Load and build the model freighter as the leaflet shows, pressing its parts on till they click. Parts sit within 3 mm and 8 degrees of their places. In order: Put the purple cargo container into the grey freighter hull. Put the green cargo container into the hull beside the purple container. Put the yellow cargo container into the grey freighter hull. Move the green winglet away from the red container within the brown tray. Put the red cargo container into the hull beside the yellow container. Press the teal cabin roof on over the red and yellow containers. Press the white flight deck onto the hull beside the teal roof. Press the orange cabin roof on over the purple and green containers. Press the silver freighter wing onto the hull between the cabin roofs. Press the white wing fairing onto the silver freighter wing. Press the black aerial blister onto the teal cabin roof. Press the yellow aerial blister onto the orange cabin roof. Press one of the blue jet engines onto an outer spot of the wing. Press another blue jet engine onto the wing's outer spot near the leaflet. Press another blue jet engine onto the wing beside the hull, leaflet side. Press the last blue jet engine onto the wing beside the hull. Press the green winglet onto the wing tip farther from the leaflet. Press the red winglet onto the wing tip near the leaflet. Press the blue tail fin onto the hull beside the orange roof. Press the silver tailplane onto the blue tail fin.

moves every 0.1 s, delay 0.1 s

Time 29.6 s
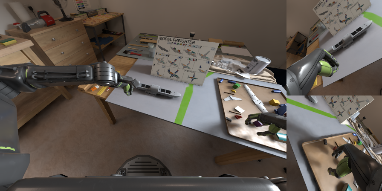C549 R644620301500600500477501597042t515518624i524575625m506575625r491540566l479539560e616599219 L481597339500600500468500405000t515459624i524451625m506450625r490459561l479460555e397543297 E500549

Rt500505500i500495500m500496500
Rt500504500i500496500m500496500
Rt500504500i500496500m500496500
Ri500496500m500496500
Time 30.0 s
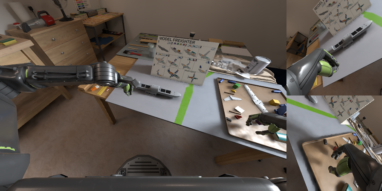C549 R644620301500600500477501597030t515524624i524569625m506570625r491540566l479539560e616599219 L481597339500600500468500405000t515459624i524451625m506450625r490459561l479460555e397543298 E500549

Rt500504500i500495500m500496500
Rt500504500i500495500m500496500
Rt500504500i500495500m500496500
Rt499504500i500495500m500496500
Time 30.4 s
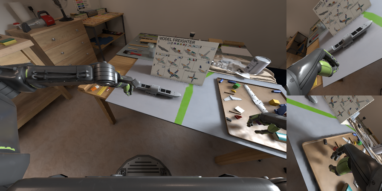C549 R644620301500600500477501597019t516529624i524563625m506565625r491540566l479539560e616599219 L481597339500600500468500405000t515459624i524451625m506450625r490459561l479460555e397543298 E500549

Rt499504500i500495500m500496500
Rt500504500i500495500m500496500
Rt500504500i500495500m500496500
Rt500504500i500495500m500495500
